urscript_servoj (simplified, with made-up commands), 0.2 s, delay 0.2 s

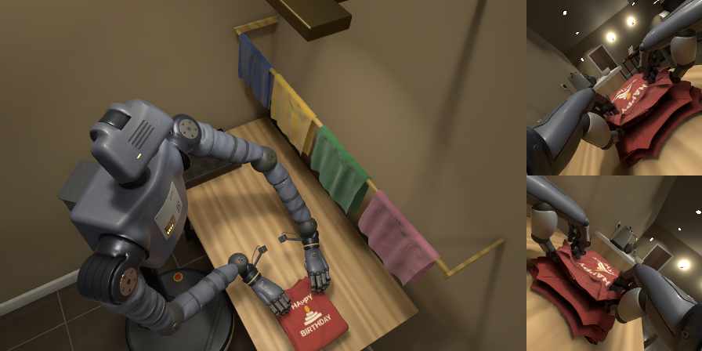R joints 12 0 -64 71 120 82 -79, 475 -14 863, 49 -23 -84, 76 -36 54, 23, tips 15 28 124, 21 67 125, 4 67 125, -12 67 122, -28 68 109. L joints 50 27 -100 50 14 37 44, 569 80 864, 22 -50 -84, -35 76 -54, 25, tips 14 -26 124, 21 -66 125, 4 -66 125, -12 -66 122, -27 -68 109. Torso joints 881. Base. Camera 455 -478 2248, -10 58 -81, 97 23 4
right: servoj([0.2109, -0.0070, -1.1240, 1.2373, 2.0930, 1.4354, -1.3734])
right: rq_move(193)
right: set_thumb([0.015, 0.028, 0.124])
right: set_index([0.021, 0.067, 0.125])
right: set_middle([0.004, 0.067, 0.125])
right: set_ring([-0.012, 0.067, 0.122])
right: set_little([-0.028, 0.068, 0.109])
left: servoj([0.8800, 0.4772, -1.7374, 0.8661, 0.2487, 0.6528, 0.7653])
left: rq_move(188)
left: set_thumb([0.014, -0.026, 0.124])
left: set_index([0.021, -0.066, 0.125])
left: set_middle([0.004, -0.066, 0.125])
left: set_ring([-0.012, -0.066, 0.122])
left: set_little([-0.027, -0.068, 0.109])
set_torso([0.881])
set_base([0.000, 0.000, 0.0000])

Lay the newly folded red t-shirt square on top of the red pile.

right: servoj([0.2117, -0.0049, -1.1202, 1.2515, 2.0950, 1.4383, -1.3868])
right: rq_move(141)
right: set_thumb([0.016, 0.013, 0.124])
right: set_index([0.021, 0.074, 0.125])
right: set_middle([0.004, 0.074, 0.125])
right: set_ring([-0.012, 0.074, 0.122])
right: set_little([-0.027, 0.076, 0.109])
left: servoj([0.8816, 0.4885, -1.7314, 0.8911, 0.2519, 0.6327, 0.7631])
left: rq_move(140)
left: set_thumb([0.014, -0.013, 0.124])
left: set_index([0.021, -0.073, 0.125])
left: set_middle([0.004, -0.073, 0.125])
left: set_ring([-0.012, -0.074, 0.122])
left: set_little([-0.027, -0.076, 0.109])
set_base([0.000, 0.000, -0.0001])
